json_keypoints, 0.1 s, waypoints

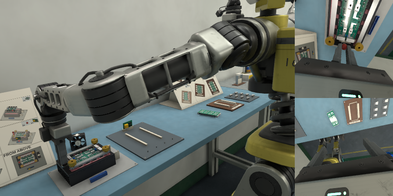R 298 -286 362, 0 0 -100, 0 -100 0, 110. L 410 529 74, 0 1 -100, -100 2 0, 14. Base. Camera -232 709 428, 73 -62 -28, -66 -75 -7
{"right": {"points": [298.1, -285.7, 481.8, 298.1, -220.7, 361.8, 298.1, -350.7, 361.8]}, "left": {"points": [410.0, 527.8, 193.6, 393.2, 529.1, 73.6, 427.1, 528.5, 73.6]}, "base": [0.0, 0.0, 0.000]}

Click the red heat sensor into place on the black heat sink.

{"right": {"points": [298.2, -285.7, 481.5, 298.2, -220.7, 361.6, 298.2, -350.7, 361.5]}, "left": {"points": [410.5, 528.3, 185.4, 397.2, 529.5, 65.4, 423.8, 528.9, 65.4]}, "base": [-0.2, -0.1, 0.000]}
